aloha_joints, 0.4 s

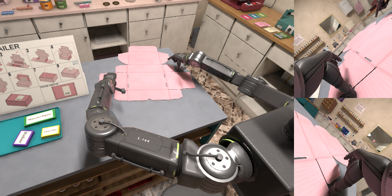R joints 63 17 -57 62 30 -44 30, 744 -74 28, 35 9 -93, 90 24 36, 60, tips 14 -10 103, 13 88 104, 5 36 63, -8 33 56, -18 32 50. L joints 86 55 -104 73 109 -12 -18, 689 322 30, 38 -15 -91, -85 33 -41, 62, tips 12 12 103, 13 -89 104, 5 -36 63, -8 -33 56, -18 -33 50. Torso joints 661. Base. Camera 3 441 685, 60 -28 -75, -37 -93 5
[1.501, 0.963, -1.820, 1.271, 1.911, -0.205, -0.318, 0.77, 0.012, 0.012, 0.103, 0.013, -0.089, 0.104, 0.005, -0.036, 0.063, -0.008, -0.033, 0.056, -0.018, -0.033, 0.050, 1.096, 0.295, -0.994, 1.088, 0.520, -0.760, 0.525, 0.74, 0.014, -0.010, 0.103, 0.013, 0.088, 0.104, 0.005, 0.036, 0.063, -0.008, 0.033, 0.056, -0.018, 0.032, 0.050, 0.661, 0.000, 0.000, 0.000]

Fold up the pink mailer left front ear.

[1.767, 1.027, -2.121, 1.647, 1.546, -0.318, 0.125, 0.75, 0.017, 0.010, 0.103, 0.013, -0.089, 0.104, 0.005, -0.036, 0.063, -0.009, -0.034, 0.056, -0.017, -0.033, 0.050, 1.021, 0.478, -0.967, 1.351, 0.561, -0.896, 0.557, 0.78, 0.016, -0.014, 0.102, 0.014, 0.089, 0.104, 0.005, 0.036, 0.063, -0.009, 0.034, 0.055, -0.018, 0.033, 0.050, 0.661, 0.000, 0.000, 0.000]
